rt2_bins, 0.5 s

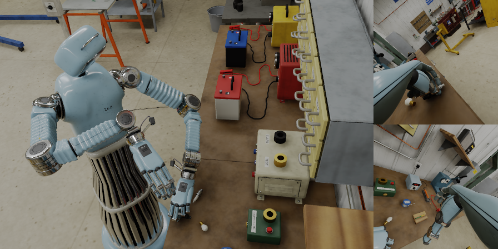R 556 34 347, 0 0 -100, 100 0 0, 108, tips 16 23 126, 25 155 127, 7 155 127, -11 156 122, -28 156 103. L 500 98 18, 0 -1 -100, -57 82 -1, 8, tips 16 -77 126, 26 -101 127, 7 -102 127, -9 -62 72, -20 -61 62. Camera 1280 -236 1283, -65 36 -67, 56 82 -10

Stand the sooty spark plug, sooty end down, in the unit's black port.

0 128 128 128 128 128 128 0 128 128 128 128 128 128 128 128 128 128 128 128 128 128 128 128 128 128 128 128 128 255 129 126 127 127 128 128 128 128 128 128 128 124 128 128 125
